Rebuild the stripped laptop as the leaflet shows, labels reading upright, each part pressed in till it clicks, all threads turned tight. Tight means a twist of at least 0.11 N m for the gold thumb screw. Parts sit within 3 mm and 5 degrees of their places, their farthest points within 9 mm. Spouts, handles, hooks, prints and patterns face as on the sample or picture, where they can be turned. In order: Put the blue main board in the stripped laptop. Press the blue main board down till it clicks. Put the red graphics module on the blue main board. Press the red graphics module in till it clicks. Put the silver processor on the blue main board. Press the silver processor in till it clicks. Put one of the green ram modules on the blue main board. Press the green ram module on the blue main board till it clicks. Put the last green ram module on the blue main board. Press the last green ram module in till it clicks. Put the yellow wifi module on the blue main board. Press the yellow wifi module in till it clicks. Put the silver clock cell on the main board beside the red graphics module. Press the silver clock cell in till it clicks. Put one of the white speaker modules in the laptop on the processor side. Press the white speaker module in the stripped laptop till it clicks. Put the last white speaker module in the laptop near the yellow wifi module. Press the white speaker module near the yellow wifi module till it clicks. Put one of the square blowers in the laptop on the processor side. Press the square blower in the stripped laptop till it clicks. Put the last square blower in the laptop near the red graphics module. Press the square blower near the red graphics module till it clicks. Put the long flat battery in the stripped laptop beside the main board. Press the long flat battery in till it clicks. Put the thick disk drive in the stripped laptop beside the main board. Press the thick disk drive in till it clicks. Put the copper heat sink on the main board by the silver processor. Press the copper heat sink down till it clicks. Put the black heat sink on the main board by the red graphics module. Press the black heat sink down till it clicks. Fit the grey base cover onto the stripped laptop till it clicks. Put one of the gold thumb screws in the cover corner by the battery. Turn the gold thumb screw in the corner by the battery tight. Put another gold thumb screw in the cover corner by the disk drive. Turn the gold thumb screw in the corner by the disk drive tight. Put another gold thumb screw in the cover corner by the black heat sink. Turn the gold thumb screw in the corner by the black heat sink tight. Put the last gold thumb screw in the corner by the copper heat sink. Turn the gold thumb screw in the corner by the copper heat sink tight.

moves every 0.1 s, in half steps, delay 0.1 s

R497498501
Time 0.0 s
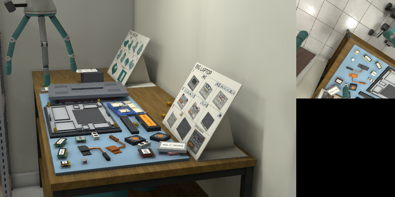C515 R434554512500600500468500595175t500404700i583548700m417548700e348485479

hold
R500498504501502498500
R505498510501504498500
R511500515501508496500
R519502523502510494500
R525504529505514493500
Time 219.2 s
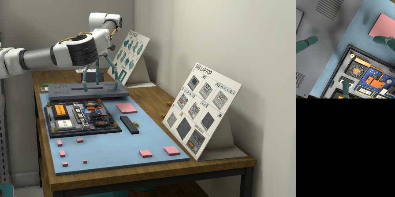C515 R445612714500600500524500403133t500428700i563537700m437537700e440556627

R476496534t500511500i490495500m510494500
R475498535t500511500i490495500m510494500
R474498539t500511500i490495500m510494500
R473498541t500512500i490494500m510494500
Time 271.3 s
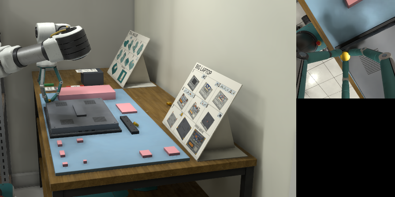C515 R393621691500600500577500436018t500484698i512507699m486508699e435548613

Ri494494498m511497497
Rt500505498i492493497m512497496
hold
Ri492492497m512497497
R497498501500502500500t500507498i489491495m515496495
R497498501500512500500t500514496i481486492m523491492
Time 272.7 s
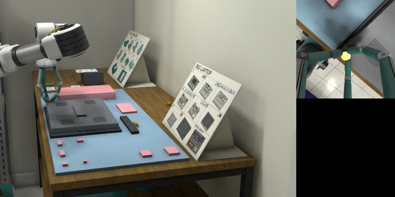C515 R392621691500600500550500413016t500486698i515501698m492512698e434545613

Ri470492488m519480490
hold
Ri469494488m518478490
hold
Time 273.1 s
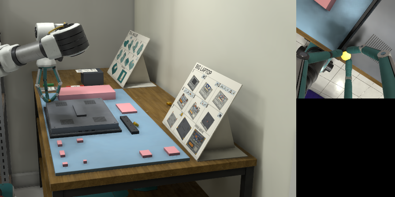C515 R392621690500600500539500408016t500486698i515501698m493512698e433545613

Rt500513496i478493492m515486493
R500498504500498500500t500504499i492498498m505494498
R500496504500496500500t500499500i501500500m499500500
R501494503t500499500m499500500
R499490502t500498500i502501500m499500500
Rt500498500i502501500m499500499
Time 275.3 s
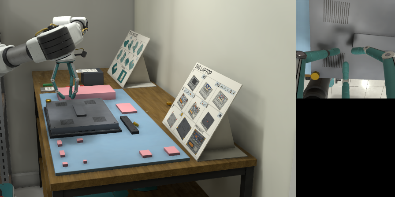C515 R422614675506599492472494404030t500479699i519511700m481511699e423546592

R616498447485592490500e495500490
R616498447484592492500
R616498445483592495500
R618498445484592498500
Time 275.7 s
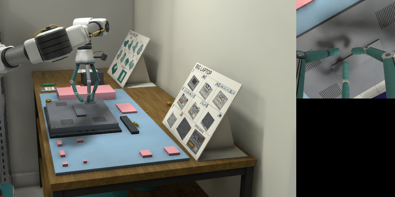C515 R441614665504598481428489431030t500479699i519511700m481511699e423546592

R618500445483592500500e513488527
R619498444485592500500e518482537
R620496442484592502500e523492546
R620498440485592505500e531510553
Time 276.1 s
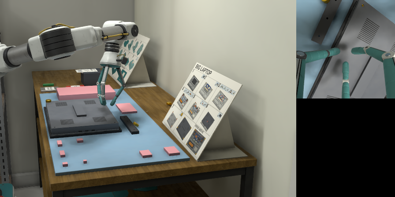C515 R462614654489596473403484484030t500479699i519511700m481511699e425544596

R620502440486592508500e540522567
R613506443488588508500
R598514448491582507500
R572530459493566506500
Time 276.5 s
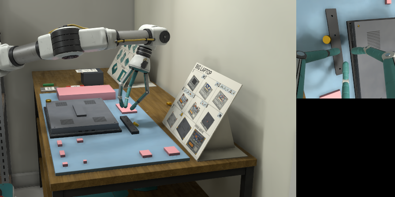C515 R482614643468592478411479541030t500479699i519511700m481511699e432547607

R544542474494548504500
R520542488497528501500
R505532498
R498516499
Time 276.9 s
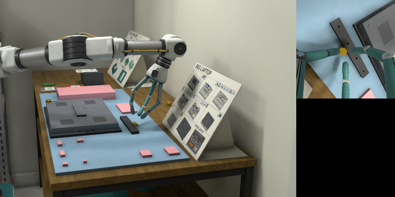C515 R492621638458590487432478569030t500479699i519511700m481511699e437555616

hold
R497500503
R497498503
hold
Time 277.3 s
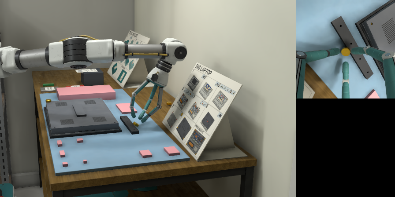C515 R492623638458590488432478570030t500479699i519511700m481511699e437556616

R496498500
R492504499
R489510500
R486516499497500501500
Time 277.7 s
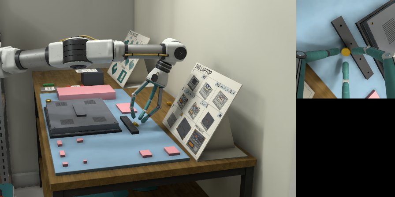C515 R492624638458590488432478570030t500479699i519511700m481511699e437556615

R486518499
R486516499
R488514497
R490508498
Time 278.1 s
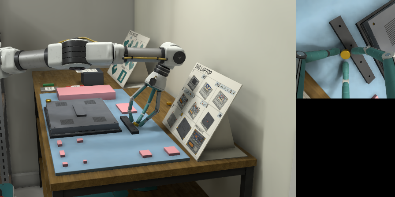C515 R490627637458590487432478570030t500479699i519511700m481511699e437557613

R494504500
hold
hold
Rt500505500i495498500m504498500
hold
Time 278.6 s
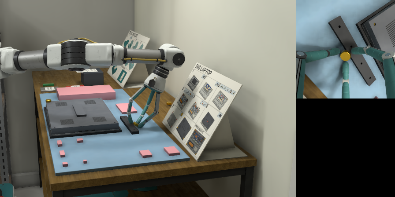C515 R490629637458590487432478570030t500479699i519510700m481511699e436558612

Rt500505500i495497500m504498500
Rt500505500i496497500m504498500
Rt500501500i500499500m504497500
Rt500502499i496498498m503498499
Rt500507497i491495496m508495496
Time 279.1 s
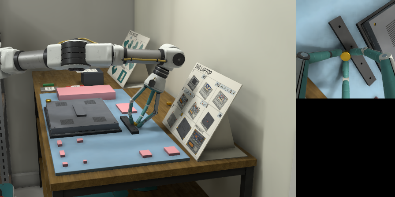C515 R490629637458590487432478570020t500484700i514508700m485509700e436558612

R496498500t500506498i493496497m505497497
Rt500505499
Rt500504499i494496498m506497498
hold
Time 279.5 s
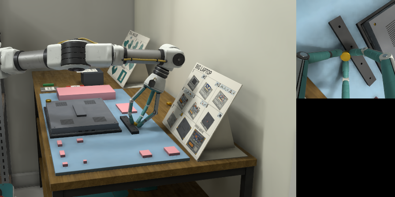C515 R490629637458590487432478570019t500485699i513508699m486508699e436558612

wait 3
R495490502
R495484502
R496476500501500498500
R496474500501500496500
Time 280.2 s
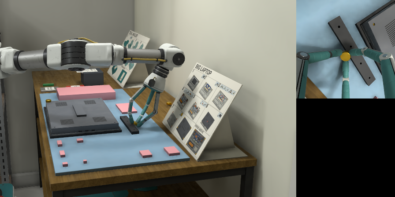C515 R489628637458590487432478570019t500485699i513508699m486508699e436558612

R496476500503500486500
R494480500506500479500
R491480496511500468500
R488480497514500460500
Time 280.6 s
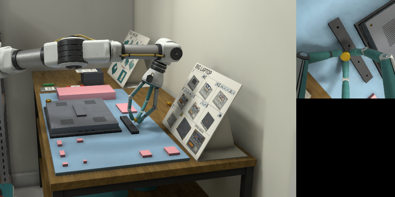C515 R490624637464593489431482570019t500485699i513508699m486508699e434554607

R487480499515500456500t500506498i493496498m507496498
R487482499514500458500t500505498i494496498m506496498e446490414
R489484500511500468500t500504499e453496434
R491484501507500477500i494496498
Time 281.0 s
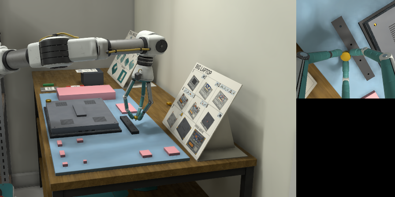C515 R490622637489599496428495569019t500485699i513508699m486509699e423552589

R495482502
R497482503
R499488502
hold
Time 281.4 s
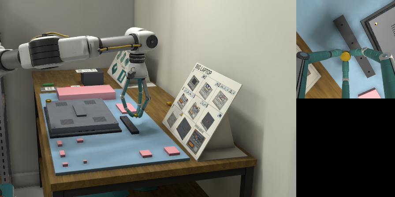C515 R490619637499600499427500569019t500485699i513508699m486508699e419551583

hold
hold
R496490500
R492484499
R481478495
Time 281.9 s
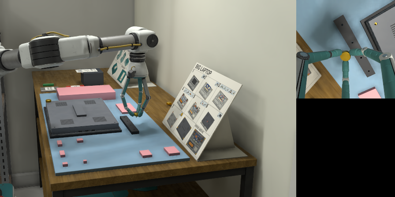C515 R490619637499600499427500569019t500485699i513508699m486508699e419551584

R468478489
R458482486501492498500
R456488485501482498500
R456494485501460498500
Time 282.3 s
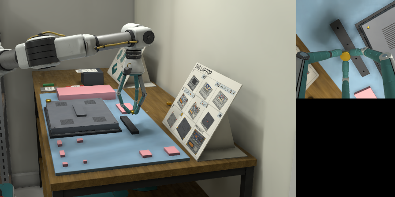C515 R485616635500600499427500568019t500485699i513508699m486508699e416550580

R456496485500438500500
R453496484501418498500m506497498
R449496482503406499500
R445496481503398499500e461522463
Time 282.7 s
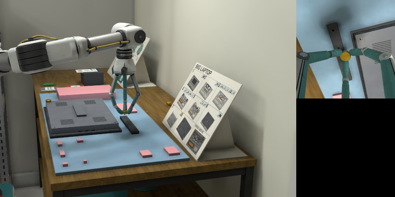C515 R477615632501600500405501532019t500485699i513508699m486508699e408554572

R443498480503396499500t500506498i493496498m507496498e460522461
R443496480504396500500t500507498i492495498m508496498e459524462
R440498478504396500500e458528464
R440498477504396501500i491495497m508495497e460528465
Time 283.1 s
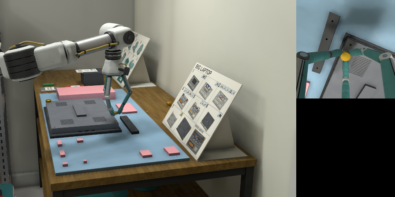C515 R468615629501600503403502476019t500485699i513508700m486509699e403557567

R440498478504396501500e462528470
R442496479504396501500e463526473
R442496479504396501500e465524475
R442496477503396503500
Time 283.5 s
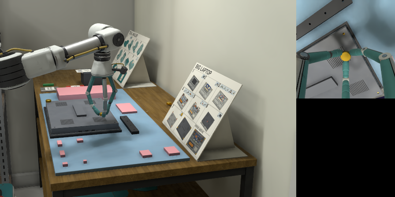C515 R457615625498600505437503422018t500485699i513508700m486509699e395562561

R442498479503396503500
R442498479501396503500
R442498479501396503500
R442496479500396504500
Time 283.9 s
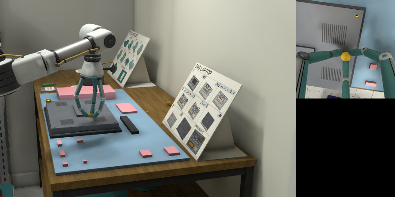C515 R447615621494600505497504400018t500485699i513508700m486509699e390566557

R441496481500396504500t500505498i493496497m507496498
R441498481500396504500t500504499i494496498m505497499
R441498481500396504500
R445498483499396504500m506496498
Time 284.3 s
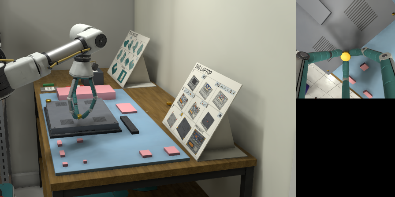C515 R435615616490600499565505424019t500485699i513508700m486509699e384570554

R449498487499402504500
R463496490499426504500
R476496495499454504500
R488498497499472502500
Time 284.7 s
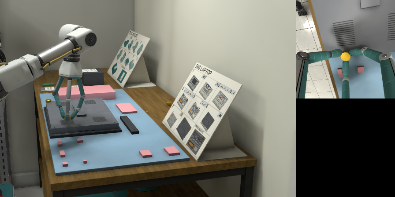C515 R427615613491599493594506466019t500485699i513508700m486508699e381572553

R489498500499480502500
R489498500500480500500
R489496500500480500500e491502496
R490496498498480499500e491502496
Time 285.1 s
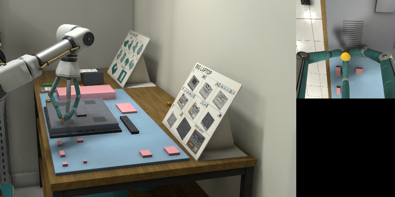C515 R425615612491599491598507481019t500485699i513508700m486508699e380572553

R490496498498482499500e491502496
R490498498500482500500e493504497
R490498498500482500500e491504496
R486498499499470502500
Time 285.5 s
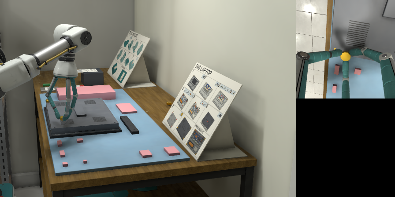C515 R424615612492599490600507494019t500485699i513508700m486508699e379572552

R478496496497446501500
R471498493497434501500
R469498492498440499500
R472496493498460499500
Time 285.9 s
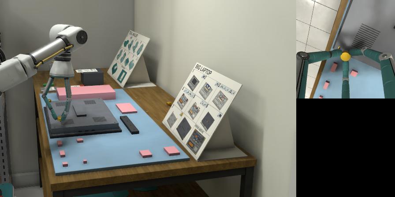C515 R421615611495599487597508522019t500485699i513508700m486508699e376572551

R476496495500480500500
R481498495499492502500
hold
hold
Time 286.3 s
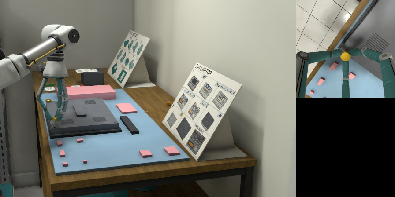C515 R417615609498599486592508539019t500485699i513508700m486508699e372573550

hold
R497502503
R497508503
R499514502e480490496
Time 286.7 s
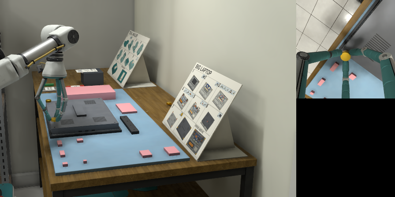C515 R417616609497599486592508539019t500485699i513508700m486508699e372573550

R499516502
R497514501
R497510503
R499508502501500498500
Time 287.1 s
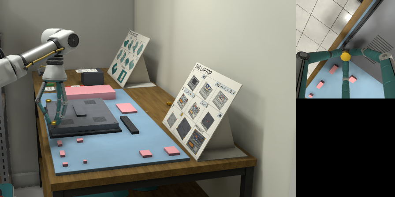C515 R417619609497599486592508539019t500485699i513508700m486508699e370571549

hold
R497504501
hold
hold
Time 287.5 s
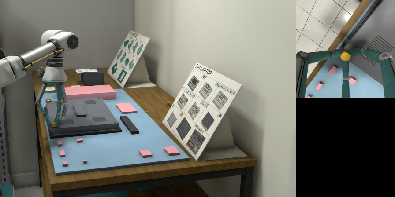C515 R417620609498599486592508539019t500485699i513508700m486508699e369571549

hold
Rt500503499i495498498m505497498
Rt500501500i498499500m502499500
Rt500499500i501500500m499500500
Rt500499500i501500500m499501500
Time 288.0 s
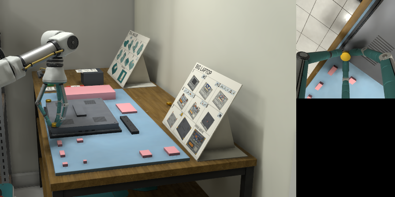C515 R417620609498599486592508539020t500484699i514509700m485509700e369571549

Rt500498500i502501500m498501500
Rt500497500i502501500m498501500
Ri502501500m498501500
Rt500498500i502501500
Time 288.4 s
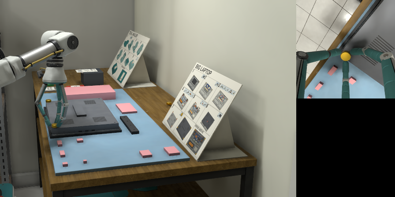C515 R417620609498599486592508539025t500481699i516509700m483510700e369571549

Rt500498500i503501500m499501500
Rt500496500i504502500m497501500
hold
hold
hold
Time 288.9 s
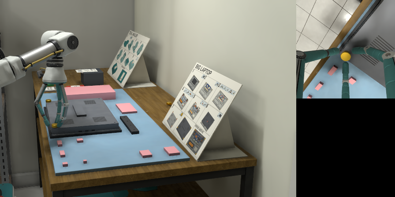C515 R417620609498599486592508539034t500477699i520511700m480511700e369571549

hold
R497498501504500500500
R498498499510500497500
R497496497514500497500
R497496497515500495500
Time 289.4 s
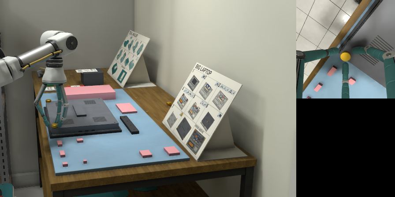C515 R417620609498599490592506540034t500477699i520512700m480511700e367571549

R499496497514500497500
R499496497514500497500
hold
hold
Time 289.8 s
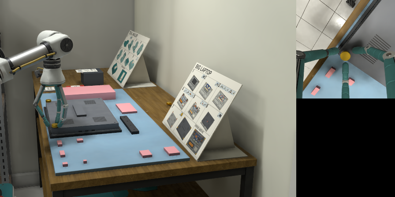C515 R417620609500600499592500540034t500477699i520512700m480511700e359572547

R497498503
hold
hold
R497498501500498500500t500503500i497499500m503499500
R497500501500494500500t500503499i495497498m505498498
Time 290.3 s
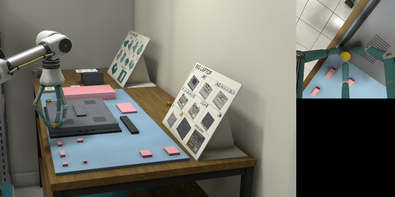C515 R417620609500600500592500540034t500477699i520512700m480511700e358572547

R497500501500488500500t500507498i489494497m510494497
R497500501500482500500t500503500i497498500m503498500
R497498501500478500500t500502501i498499501m497502501
R497498501500478500500t500502501i503502501m497502501e500516500
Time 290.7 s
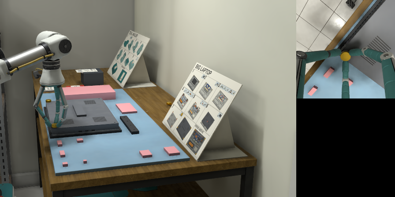C515 R417621609500600500588500547022t500482699i514508699m485508699e357572547

R497498503500484500500t500504501e508534501
Rt500504500
Rt500501500i500499500
Rt500504498i494496498m505497498
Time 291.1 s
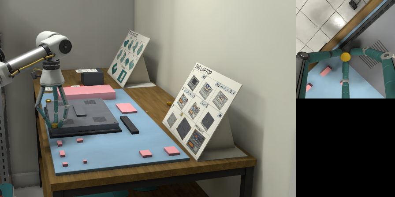C515 R417621609500600500584500555024t500484700i516510699m482510699e359576547

R499498502t500507497i490494497m509495497
hold
Rt500507498m508496498
Rm507496498
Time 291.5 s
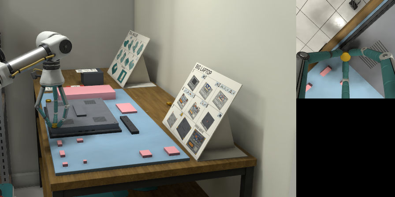C515 R417621609500600500584500555018t500486699i513507698m485509698e359576547

R499496502500506500500t500508498
R499496502500532500500i493496498m507495498
R499496502500564500500
R499496502500600500500e496504499
R499496502500624500500i491498498m506494498
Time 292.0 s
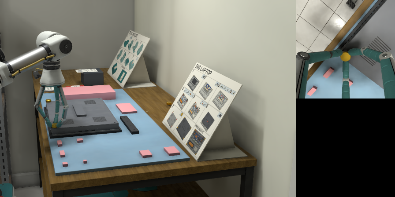C515 R417621609500600500595500532018t500486699i513506698m486509698e359576547

R497496501500638500500t500505499i494500499m503495499
R497496501498642499500t500505498m502495499
R497496501498642499500e496500499
R497496501500642500500
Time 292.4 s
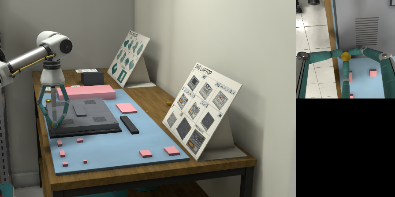C515 R417621609500600500587500450019t500486699i514506699m485509699e359575547

R497496501500642500500t500506498i492499497m504494498
R496496500500642500500t500505499m503495499e496500500
R496496500500642500500m503495498
R496496500500642500500t500506498i490498497m504494498
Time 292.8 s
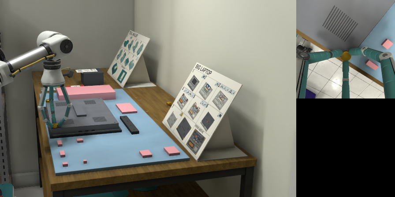C515 R417621609500600500517500401019t500486699i514507699m486509699e359575547

R496496500500642500500t500507498i489498497m505494498
R495496502500642500500e496500500
R495496502500642500500i488498497
R495496502500642500500
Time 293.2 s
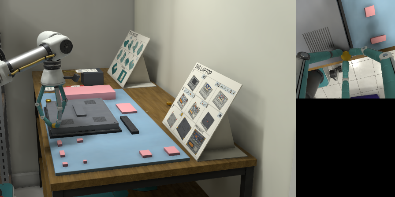C515 R417621609500600500443500418018t500486699i514507699m486508698e359574547

R495496502499640502500e496500499
R494496504499640502500
R494496504500642500500
R494496504500642500500
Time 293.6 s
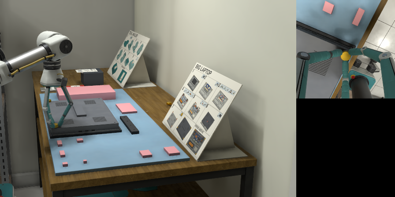C515 R417621608500600500400500492018t500485699i513506699m486508699e358574547

R496496505500642500500e493498497
R496496505500640500500
R496496505500642500500
R496496505500642500500e497498501
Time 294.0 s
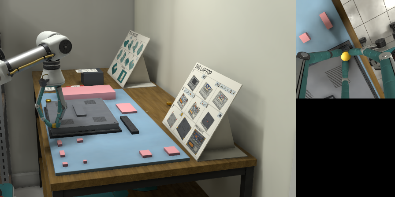C515 R417621608500600500431500573018t500485699i513506699m485507699e358573547

R498496506500642500500
R498496506500636500500
R498496506500620500500e496500499
R499496504500596500500
